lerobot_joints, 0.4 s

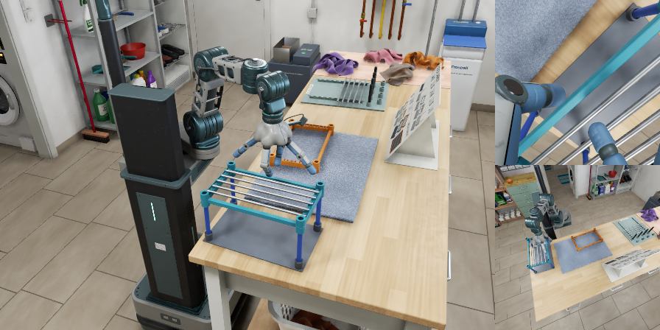R joints 120 0 14 81 1 85 63, -221 -476 1084, 0 0 -100, -100 8 0, 40, tips 0 -30 157, 124 0 138, 0 30 158, -124 0 138. Torso joints 573. Base. Camera -1268 -827 1812, 77 32 -55, 36 -93 -4
{"j1.pos": 120.4, "j2.pos": 0.0, "j3.pos": 13.7, "j4.pos": 80.6, "j5.pos": 0.7, "j6.pos": 85.4, "j7.pos": 63.4, "grip.pos": 25, "thumb_x.pos": 0.0, "thumb_y.pos": -29.8, "thumb_z.pos": 157.3, "index_x.pos": 123.7, "index_y.pos": 0.0, "index_z.pos": 137.8, "middle_x.pos": 0.0, "middle_y.pos": 29.6, "middle_z.pos": 157.5, "ring_x.pos": -124.1, "ring_y.pos": 0.0, "ring_z.pos": 137.9, "t1.pos": 573.3, "forward.pos": 0.0, "left.pos": 0.0, "turn_left.pos": 0.0}

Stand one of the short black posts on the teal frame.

{"j1.pos": 110.4, "j2.pos": -0.3, "j3.pos": 6.8, "j4.pos": 91.5, "j5.pos": -0.7, "j6.pos": 81.7, "j7.pos": 75.1, "grip.pos": 25, "thumb_x.pos": 0.0, "thumb_y.pos": -29.7, "thumb_z.pos": 157.4, "index_x.pos": 123.6, "index_y.pos": 0.0, "index_z.pos": 138.4, "middle_x.pos": 0.0, "middle_y.pos": 29.5, "middle_z.pos": 157.6, "ring_x.pos": -123.3, "ring_y.pos": 0.0, "ring_z.pos": 137.9, "t1.pos": 573.3, "forward.pos": 0.0, "left.pos": 0.0, "turn_left.pos": 0.0}
